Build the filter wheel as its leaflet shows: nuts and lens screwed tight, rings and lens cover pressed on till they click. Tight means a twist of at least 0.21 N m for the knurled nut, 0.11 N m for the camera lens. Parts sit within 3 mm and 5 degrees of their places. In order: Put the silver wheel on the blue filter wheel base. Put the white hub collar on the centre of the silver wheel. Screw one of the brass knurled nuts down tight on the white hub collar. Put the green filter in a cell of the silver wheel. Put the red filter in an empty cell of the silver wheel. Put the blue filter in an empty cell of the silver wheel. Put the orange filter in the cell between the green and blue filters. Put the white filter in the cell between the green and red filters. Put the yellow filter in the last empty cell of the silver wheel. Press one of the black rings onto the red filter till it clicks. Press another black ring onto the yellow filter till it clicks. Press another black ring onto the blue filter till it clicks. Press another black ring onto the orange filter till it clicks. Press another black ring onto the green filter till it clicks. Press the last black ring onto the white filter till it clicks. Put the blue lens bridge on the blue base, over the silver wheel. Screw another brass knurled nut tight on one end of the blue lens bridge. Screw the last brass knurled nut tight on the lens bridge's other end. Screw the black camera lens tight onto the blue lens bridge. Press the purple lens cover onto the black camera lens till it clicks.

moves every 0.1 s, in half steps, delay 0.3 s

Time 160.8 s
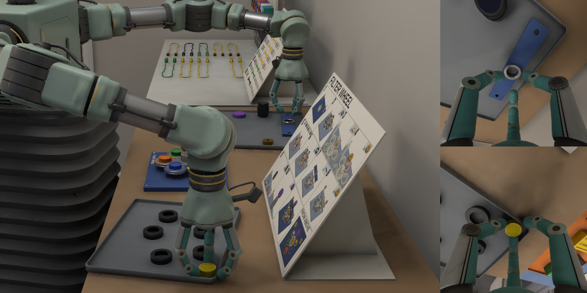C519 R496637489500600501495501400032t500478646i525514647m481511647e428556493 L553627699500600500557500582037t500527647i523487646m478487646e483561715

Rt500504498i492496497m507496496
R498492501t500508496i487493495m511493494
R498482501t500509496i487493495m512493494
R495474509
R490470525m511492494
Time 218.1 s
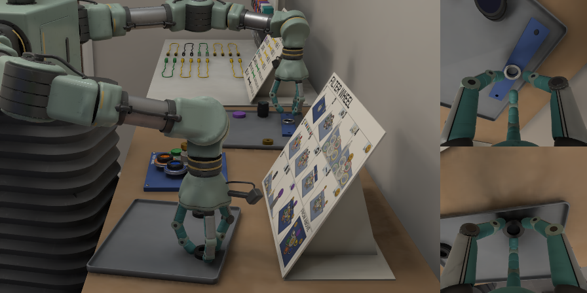C519 R495637505500600500426500433032t500476646i521512646m479512646e427560492 L553627699500600500557500582037t500527647i523487646m478487646e483561715

R495478503
R490472516500496500500
R480472532500492500500
R466478557500486500500
R455482577500480500500
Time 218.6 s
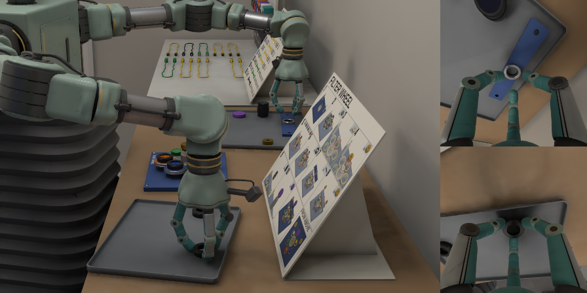C519 R494635506500600500426500433032t500476646i521512646m479512646e426559491 L553627699500600500557500582037t500527647i523487646m478487646e483561715

R445488596500476500500
R439492608500472500500
R435496614500472500500
R436496616500470500500
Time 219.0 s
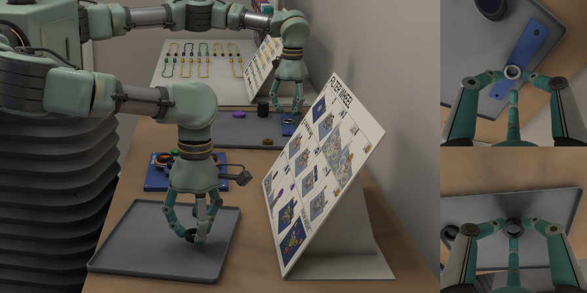C519 R488632517500600500433500426032t500476646i521512646m479512646e424557490 L553627699500600500557500582037t500527647i523487646m478487646e483561715

R437498618501470502500
R438498619501470502500e542494526
R438498619501472502500e550492534
R441498620500472500500
